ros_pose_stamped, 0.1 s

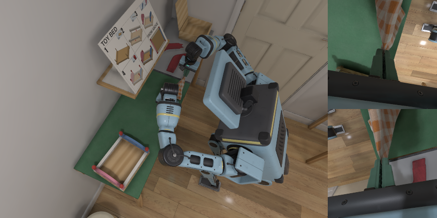R 506 -202 966, 6 0 -100, 100 -3 6, 2. L 530 86 949, 8 0 -100, -100 5 -8, 3. Base. Camera 363 648 1965, 15 -48 -86, -92 -39 6
right_pose: {position: {x: 0.5062, y: -0.2024, z: 0.9664}, orientation: {x: 0.719, y: 0.694, z: 0.019, w: 0.021}}
right_gripper: {position: 0.0023}
left_pose: {position: {x: 0.5296, y: 0.0860, z: 0.9487}, orientation: {x: -0.687, y: 0.726, z: -0.028, w: 0.030}}
left_gripper: {position: 0.0027}
base: {forward: 0.0000, left: 0.0000, turn_left: 0.000}

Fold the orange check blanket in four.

right_pose: {position: {x: 0.5053, y: -0.2143, z: 0.9964}, orientation: {x: 0.708, y: 0.705, z: 0.022, w: 0.023}}
right_gripper: {position: 0.0010}
left_pose: {position: {x: 0.5194, y: 0.0835, z: 0.9876}, orientation: {x: -0.705, y: 0.709, z: -0.023, w: 0.021}}
left_gripper: {position: 0.0044}
base: {forward: 0.0000, left: -0.0001, turn_left: 0.000}
